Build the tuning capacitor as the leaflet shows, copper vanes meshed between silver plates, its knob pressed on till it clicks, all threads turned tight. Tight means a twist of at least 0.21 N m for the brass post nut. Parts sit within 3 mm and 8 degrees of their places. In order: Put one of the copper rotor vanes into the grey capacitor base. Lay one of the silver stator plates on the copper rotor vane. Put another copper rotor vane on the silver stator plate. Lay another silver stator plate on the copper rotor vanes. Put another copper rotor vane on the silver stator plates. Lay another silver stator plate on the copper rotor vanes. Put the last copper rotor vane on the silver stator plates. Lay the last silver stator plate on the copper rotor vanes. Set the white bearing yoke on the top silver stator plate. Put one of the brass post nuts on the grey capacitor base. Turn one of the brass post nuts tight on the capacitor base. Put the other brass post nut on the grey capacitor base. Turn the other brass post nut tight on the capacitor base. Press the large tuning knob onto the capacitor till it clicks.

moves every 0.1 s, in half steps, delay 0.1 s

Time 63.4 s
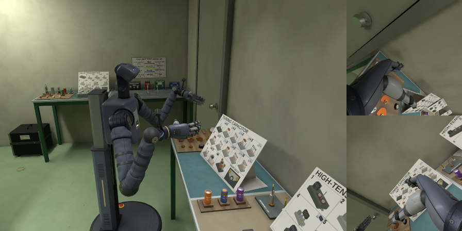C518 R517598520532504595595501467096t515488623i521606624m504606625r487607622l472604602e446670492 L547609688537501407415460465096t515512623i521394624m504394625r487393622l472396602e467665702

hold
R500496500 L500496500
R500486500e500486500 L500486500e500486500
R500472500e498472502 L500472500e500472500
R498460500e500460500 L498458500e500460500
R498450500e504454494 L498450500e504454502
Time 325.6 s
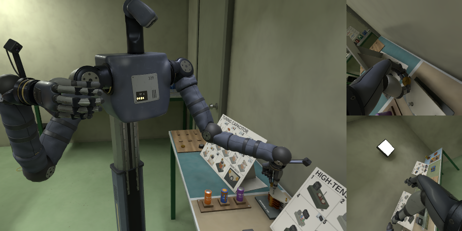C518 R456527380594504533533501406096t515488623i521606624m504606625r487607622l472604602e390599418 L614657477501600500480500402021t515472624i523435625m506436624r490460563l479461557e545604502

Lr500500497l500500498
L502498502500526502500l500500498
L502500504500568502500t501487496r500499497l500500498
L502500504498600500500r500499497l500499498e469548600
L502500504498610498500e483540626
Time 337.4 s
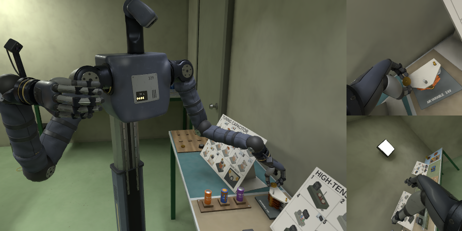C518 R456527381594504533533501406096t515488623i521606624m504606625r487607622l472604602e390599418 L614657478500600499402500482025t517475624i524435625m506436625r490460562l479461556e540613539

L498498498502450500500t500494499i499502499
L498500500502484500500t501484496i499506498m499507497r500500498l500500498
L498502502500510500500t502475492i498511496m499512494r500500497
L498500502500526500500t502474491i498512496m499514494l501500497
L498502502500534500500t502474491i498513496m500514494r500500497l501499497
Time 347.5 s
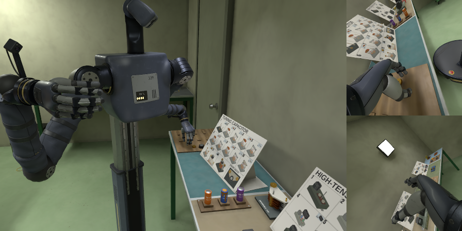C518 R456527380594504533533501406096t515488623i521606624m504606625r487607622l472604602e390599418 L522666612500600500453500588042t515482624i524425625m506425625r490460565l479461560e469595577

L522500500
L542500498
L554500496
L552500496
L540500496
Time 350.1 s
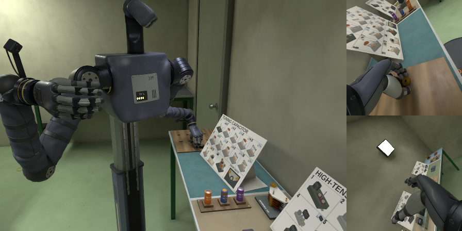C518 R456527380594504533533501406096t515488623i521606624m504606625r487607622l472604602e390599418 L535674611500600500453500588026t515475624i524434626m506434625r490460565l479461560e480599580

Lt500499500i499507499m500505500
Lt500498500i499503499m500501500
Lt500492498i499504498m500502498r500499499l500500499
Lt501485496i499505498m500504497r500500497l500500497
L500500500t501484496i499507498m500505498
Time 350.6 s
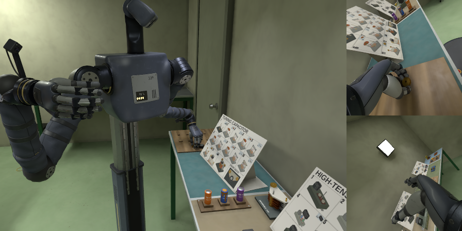C518 R456527380594504533533501406096t515488623i521606624m504606625r487607622l472604602e390599418 L535674611500600500453500588022t515474624i524437625m506438625r490460565l479461559e480599580

L500496500i499508498m500506498r500500497l501500497
L500490500r500500497
L500482500t501487497l501499498
L500476500r500500497l500500498
L500474500
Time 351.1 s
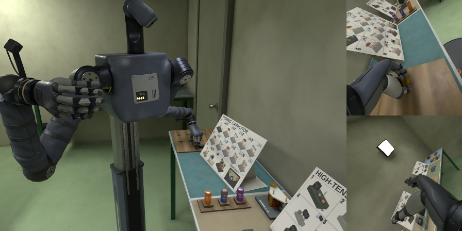C518 R456527380594504533533501406096t515488623i521606624m504606625r487607622l472604602e390599418 L535671611500600500453500588020t515473624i524437626m506438625r490460560l479460555e479599580

L500474500r500499497l500500498
L500484500
hold
Lr499499499l500499499
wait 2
Lt501486496r500498499l500499499
L502486496500500498500
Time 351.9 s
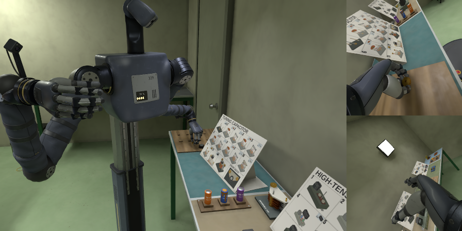C518 R456527380594504533533501406096t515488623i521606624m504606625r487607622l472604602e390599418 L535667611500600500453500588020t515473624i524437626m506438625r490459557l478459552e477597580

L506462490500500496500
L512438478498500496500
L518424466498498494500e476498484
L524416456498498490500
L528410450496500490500
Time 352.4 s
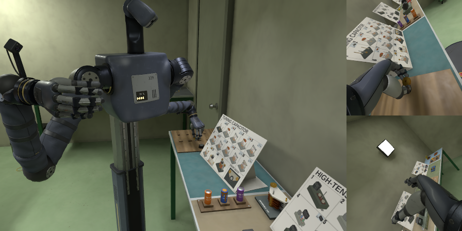C518 R456527380594504533533501406096t515488623i521606624m504606625r487607622l472604602e390599418 L538655607503600499453502588020t515473624i524437626m506438625r490457556l478458551e472596578

L532408448494500490500
L532408448494500488500
L532410448496500488500e498506490
L534410446496500488500e520528480
L538414442494498488500e548548468
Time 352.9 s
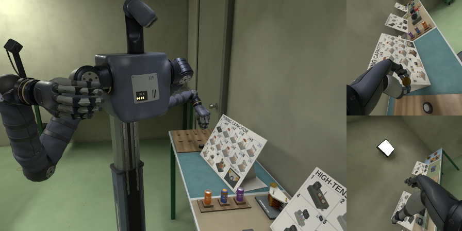C518 R456527380594504533533501406096t515488623i521606624m504606625r487607622l472604602e390599418 L547630593514599496453510588020t515473624i524437626m506438625r490457556l478458551e468596575

L542418442494496490500e570558464
L550422440494496492500e582552470
L556428440492494492500e552520502
L560436438492492492500e514486536
L562442436490490492500e512482542
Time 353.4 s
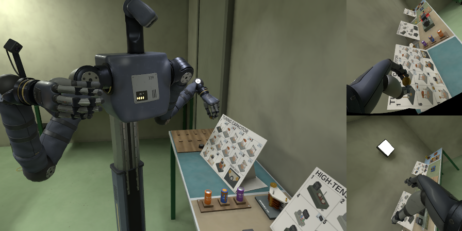C518 R457527380594504533533502406096t515488623i521606624m504606625r487607622l472604602e390599418 L560608576523597492451519585020t515473624i524437626m506438625r490457556l478458551e484607569

L568448434490488494500
L576456432490486496500
L584464432488484496500
L586468432488484496500
L582468432488484496500e584514490
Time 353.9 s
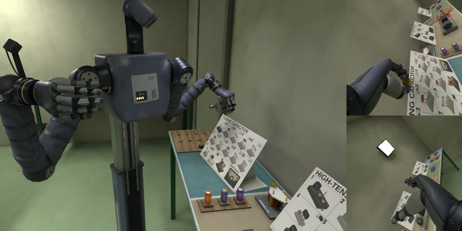C518 R456527380594504533533501406096t515488623i521606624m504606625r487607622l472604602e390599418 L579594558529595487443528577020t515473624i524437626m506438625r490457556l478458551e496607576

L580468432488484496500e586510485
L580470430488484498500e584506484
L578472428488482498500e582504478
L574480420488478500500e576506468
L565488412488474502500e568508458
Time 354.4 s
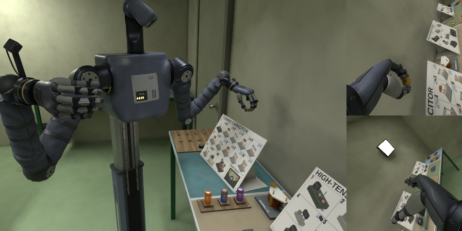C518 R456527380594504533533501406096t515488623i521606624m504606625r487607622l472604602e390599418 L601586539533593481433537564020t515473624i524437626m506438625r490457556l478458551e519608573

L553498404488470504500
L539510398488468506500
L521522398490466508500
L507532400492464510500
L497538400492462510500e499524404
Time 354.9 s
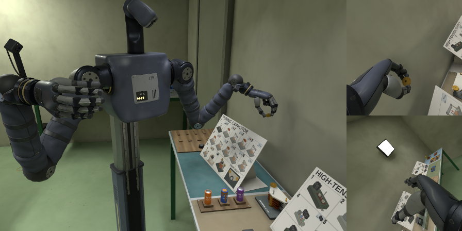C518 R456527380594504533533501406096t515488623i521606624m504606625r487607622l472604602e390599418 L614585516533592480418539542020t515473624i524437626m506438625r490457556l478458551e534611559

L493538402494462510500e491522396
L493538406494464510500
L493540410494464510500e496506420
L496544416496464510500e508500440
L498546424496464510500e522492458
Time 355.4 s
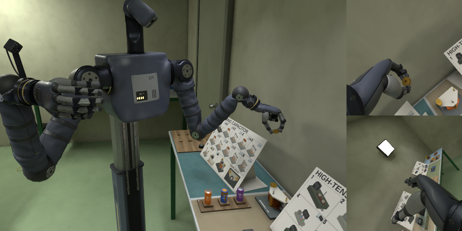C518 R456527380594504533533502406096t515488623i521606624m504606625r487607622l472604602e390599418 L613597487530594486405531505020t515473624i524437626m506438625r490457556l478458551e533616534

L502552432496464512500e524488460
L506556440496464514500e524486458
L506560446496464516500e528484460
L508562454498464516500e528484462
L510566460498466516500e516484452
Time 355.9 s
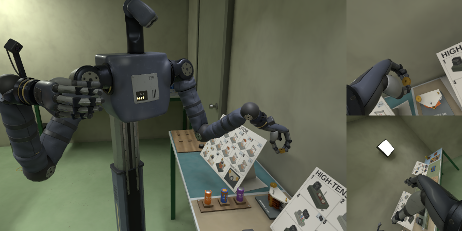C518 R456527380594504533533501406096t515488623i521606624m504606625r487607622l472604602e390599418 L613612469522597492406519471020t515473624i524437626m506438625r490457556l478458551e539613522

L512568464498466516500
L512570466500466516500
L512570468502466516500
L510572468502466516500
L510570470504468514500
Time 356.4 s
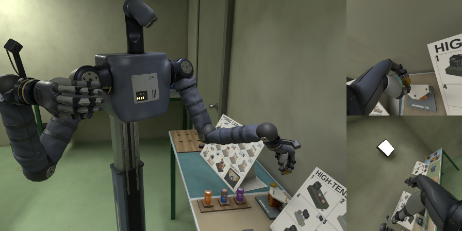C518 R456527380594504533533501406096t515488623i521606624m504606625r487607622l472604602e390599418 L616629460510599496417506445020t515473624i524437626m506438625r490457556l478458551e542608506

L508566478504476510500
L504558486502484506500
L502544494500492504500
L500522498
L500508500
